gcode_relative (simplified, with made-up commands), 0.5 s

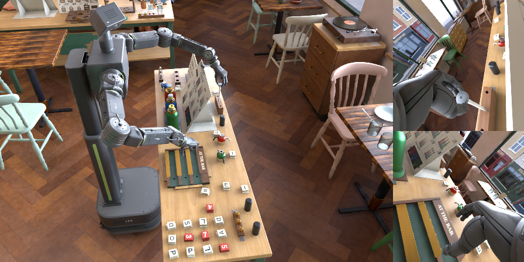R 412 -340 150, 0 1 -100, 87 49 1, 62, tips 13 2 105, 20 77 105, 5 77 105, -8 34 55, -18 33 50. L 671 187 193, 0 0 -100, -74 67 0, 22, tips 13 -22 104, 20 -57 105, 5 -56 105, -8 -34 53, -18 -32 48. Base. Camera 308 -1495 1312, 9 74 -66, 99 -13 -1

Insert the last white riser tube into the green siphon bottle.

T1 G91 G1 X0.0 Y0.0 Z0.0 A0.0 B0.0 C0.0 S62.7
T2 G91 G1 X-0.8 Y-0.9 Z82.6 A0.0 B0.0 C0.0 S7.0
T2 M100 (index) 0.0 1.1 -0.3
T2 M100 (ring) 0.2 0.2 -3.7
T2 M100 (little) -0.5 -0.1 -2.9
